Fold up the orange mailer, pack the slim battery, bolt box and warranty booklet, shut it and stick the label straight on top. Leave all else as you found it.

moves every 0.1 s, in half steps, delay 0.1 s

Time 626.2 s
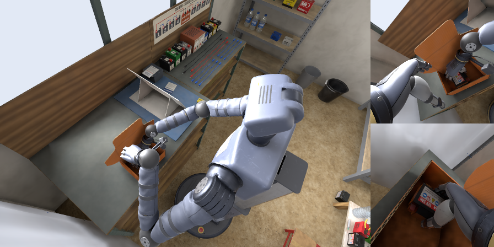C558 R462769350494600494439492421080t516498624i521593625m504593625r488593622l472595607e547702403 L468708330500600499579499439096t516512623i521394624m504394626r487393621l472395602e490711254

hold
hold
hold
hold
hold
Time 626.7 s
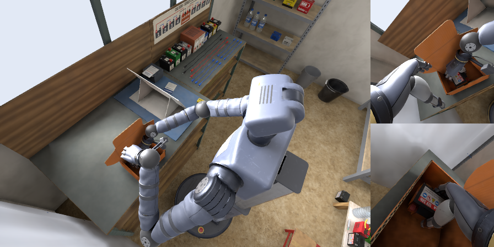C558 R462769350494600494439492421080t516498624i521593625m504593625r488593622l472595607e547703403 L467708330501600499579499439096t516512623i521394624m504394626r487393621l472395602e490711254

R498496501500500500500
hold
Rt500548493r500493501l500499500
hold
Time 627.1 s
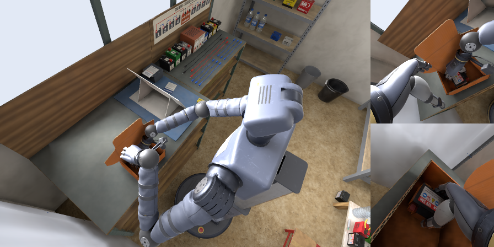C558 R462769350494600494439492421080t516498624i521593625m504593625r488593622l472595607e547702403 L467708330501600499579499439096t516512623i521394624m504394626r487393621l472395602e490711254

hold
R502494499
Ri500473499r501494500l500499500
hold
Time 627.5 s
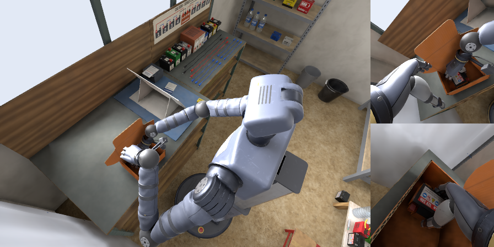C558 R462768350494600495439492421080t516498624i521593625m504593625r488593622l473594607e547702403 L467708330501600499579499439096t516512623i521394624m504394626r487393621l472395602e490711254

hold
hold
R502494499
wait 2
Rt498546495i499475500m500487499
R500498500t498522501i500488501m500494500r500497500
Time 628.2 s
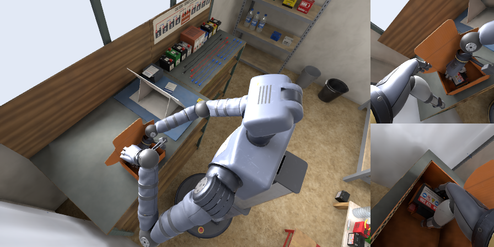C558 R462768350494600495439492421080t516498624i521593625m504593625r488593622l473594607e548703403 L467708330501600499579499439096t516512623i521394624m504394626r487393621l472395602e490711254

Rt500499500i501500500m500501500r500501500l500501500
Rt500499500i500502500m500502500r500502500l500502499
Rt500498500i500503500m500503500r500503500l500503499
Rt500498500i500504500m500504500r500504500l500504498
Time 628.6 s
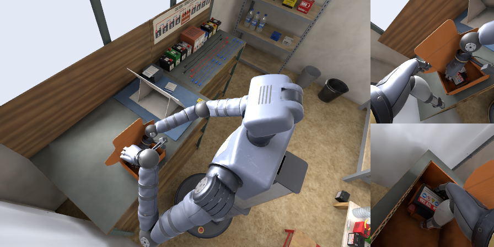C558 R462768349494600494439492421086t516494624i521595625m504595626r488595622l473594607e547702403 L467708330501600499579499439096t516512623i521394624m504394626r487393621l472395602e490711254

Rt500495500i500507500m500507500r500507500l499509496
Rt499496500
Rt499499500i500503500l499506497
Rr500502500l499502499
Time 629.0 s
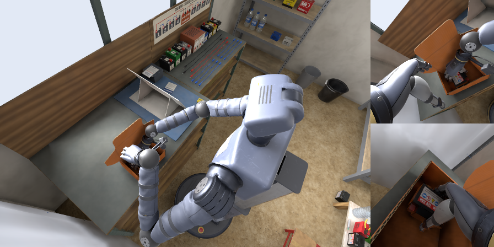C558 R462768349494600494439492421096t516490624i521602625m504601626r488601622l472601604e547702403 L467708330501600499579499439096t516512623i521394624m504394626r487393621l472395602e490711254

Rt499503501
hold
Rt499502501
Rt499503501
Rt500502501i500498501r500497500l500498501
Rt500506502i500496501m500499500r500494500l500496502
Rt500509502i500494501m500498500
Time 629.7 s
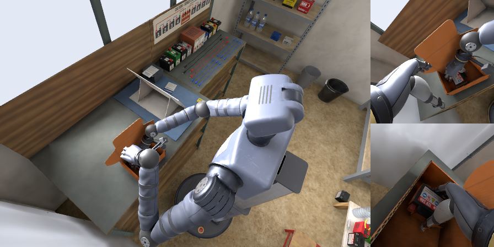C558 R462768350494600494439492421096t515490624i521603625m504601626r488600622l472599605e547702403 L467708330501600499579499439096t516512623i521394624m504394626r487393621l472395602e490711254

Rt500508502
Rt500512503m500498500
Rt501512503i500496501m500499500
Rt500509502i499495501
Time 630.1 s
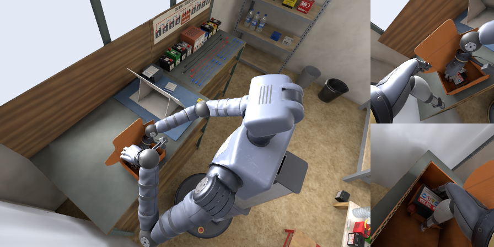C558 R462768349494600494439492421094t515492624i521602625m504599626r488597622l472596606e547702403 L467708330501600499579499439096t516512623i521394624m504394626r487393621l472395602e490711254

Rt500506502i499496501m500501500
Rt500503501i500497501
Rt500503501i500498501m500502500
Rt500504501i500499500
R500502500t500509502i500496501m500499500
Rt500510503i500494502
Rt500510502
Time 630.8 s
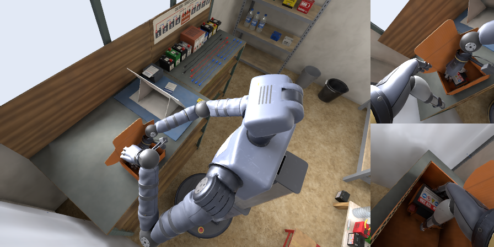C558 R462768349494600494439492421094t515491624i521601626m504600626r488597622l472596606e547702403 L467708330501600499579499439096t516512623i521394624m504394626r487393621l472395602e490711254

Rt500507502i500496501
Rt500507502i500497501m500501500
Rt501506502
Rt500503501i500497501
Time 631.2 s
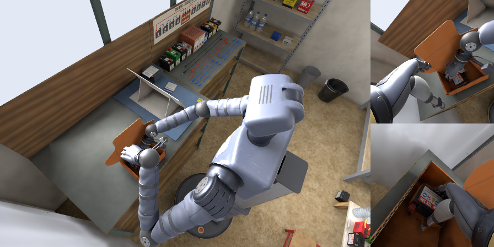C558 R462768350494600494439492421095t515491624i521603625m504600626r488597622l472596606e547702403 L467708330501600499579499439096t516512623i521394624m504394626r487393621l472395602e490711254

Rt500501501m500501500
Rt500502501
Rt500504501i500496501
hold
Rt500503501i500497501
Rt500502501
Rt500501500i500499500
hold
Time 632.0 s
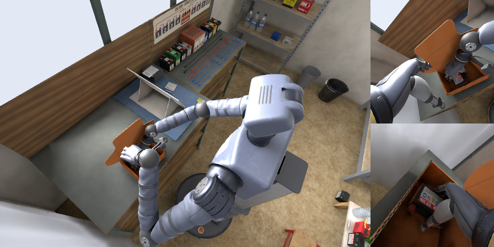C558 R462768349494600494439492421096t515491624i521602625m504601626r488597622l472596606e547702403 L467708330501600499579499439096t516512623i521394624m504394626r487393621l472395602e490711254

Rt500503501i500497501
hold
Rt500502501i500499500
Rt500504501
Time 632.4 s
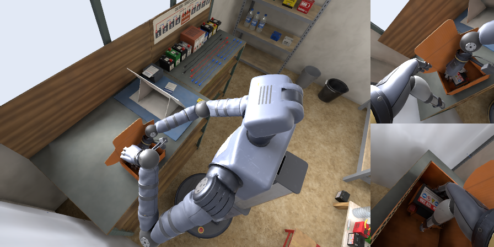C558 R462768349494600494439492421096t515490624i521602625m504601626r488597622l472596606e548702403 L467708330501600499579499439096t516512623i521394624m504394626r487393621l472395602e490711254

Rt500506502i500497501
Rt500512503i500494501m500498500
Rt500513503i500494501
Rt500514503i500493501m500498500
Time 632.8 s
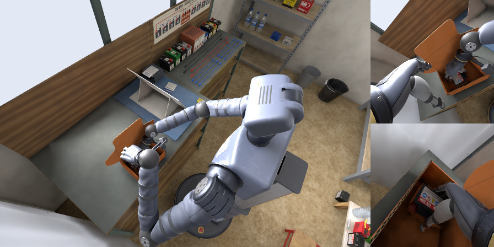C558 R462768350494600494439492421092t515492624i521600626m504599626r488597622l472596606e548702403 L467708330501600499579499439096t516512623i521394624m504394626r487393621l472395602e490711254

Rt500507502i500496501
Rt500502501i500498501m500501500
Rt500501500i500499501
Rt500502501m500502500
